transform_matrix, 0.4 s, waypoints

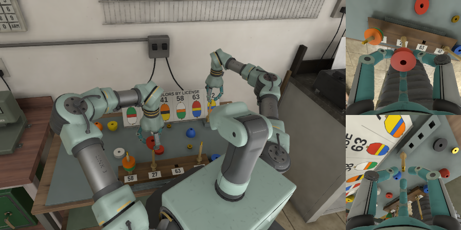R 543 -501 210, 0 0 -100, -99 17 0, 26, tips 0 -21 147, 18 10 146, -18 10 146. L 429 -42 234, 0 0 -100, 31 -95 0, 48, tips 0 32 146, 28 -16 146, -28 -16 145. Base. Camera -112 277 890, 61 -48 -63, -59 -80 3
right matrix: -0.169 -0.986 -0.002 0.543 -0.986 0.169 -0.001 -0.501 0.002 0.002 -1.000 0.210; gripper: 0.026; thumb: 0.000 -0.021 0.147; index: 0.018 0.010 0.146; middle: -0.018 0.010 0.146
left matrix: 0.951 0.310 -0.002 0.429 0.310 -0.951 0.001 -0.042 -0.002 -0.001 -1.000 0.234; gripper: 0.048; thumb: 0.000 0.032 0.146; index: 0.028 -0.016 0.146; middle: -0.028 -0.016 0.145
base: 0.000 0.000 0.000

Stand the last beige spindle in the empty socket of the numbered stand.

right matrix: -0.170 -0.985 -0.002 0.543 -0.985 0.170 -0.002 -0.500 0.002 0.002 -1.000 0.157; gripper: 0.025
left matrix: 0.951 0.309 -0.002 0.428 0.309 -0.951 0.001 -0.042 -0.002 -0.002 -1.000 0.176; gripper: 0.033; thumb: 0.000 0.009 0.137; index: 0.000 0.000 0.132; middle: 0.001 0.000 0.131
